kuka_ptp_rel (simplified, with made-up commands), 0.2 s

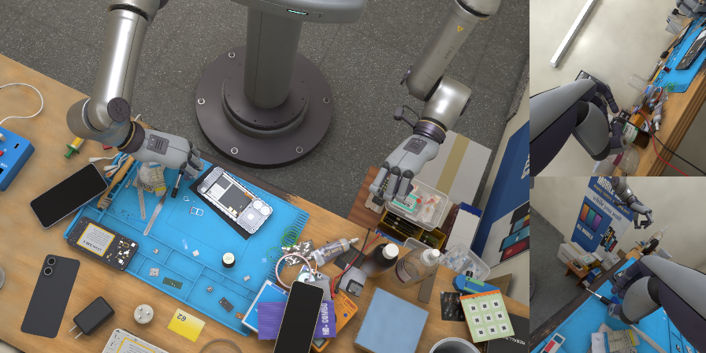R joints -6 77 24 27 83 -91, 632 -58 33, -6 16 -99, -7 98 16, 19, tips 16 33 136, 24 69 138, 5 70 138, -13 70 134. L joints 25 35 120 -43 -55 -26, 620 385 113, 71 6 -70, -63 49 -60, 3, tips 17 -33 113, 25 -69 114, 5 -36 98, -11 -30 88. Camera 1059 178 1154, -37 -4 -93, -28 96 7

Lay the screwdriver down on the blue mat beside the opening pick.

R: PTP_REL {A1 -0.72, A2 -7.20, A3 10.77, A4 0.32, A5 -3.50, A6 -0.99}
R: GRIP(19.2)
L: GRIP(3.4)
